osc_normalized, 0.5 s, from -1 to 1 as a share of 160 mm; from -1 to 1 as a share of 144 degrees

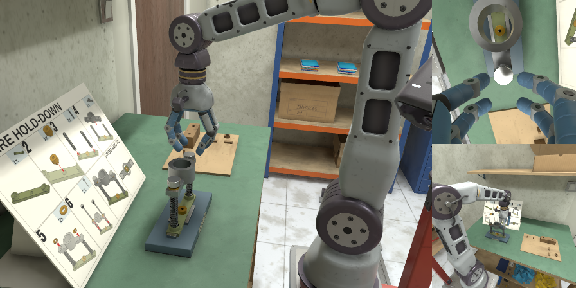R 678 -83 164, 0 0 -100, 99 -11 0, 33, tips 18 -24 147, 18 24 147, -18 24 147, -18 -24 147. Base. Camera 491 690 533, 15 -90 -42, -98 -18 3

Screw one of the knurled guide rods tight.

[0.000, -0.002, -0.051, 0.000, 0.000, 0.000, 0.48, 0.000, 0.000, 0.000, 0.000, 0.000, 0.000, 0.000, 0.000, 0.000, 0.000, 0.000, 0.000, 0.000, 0.000, 0.000]
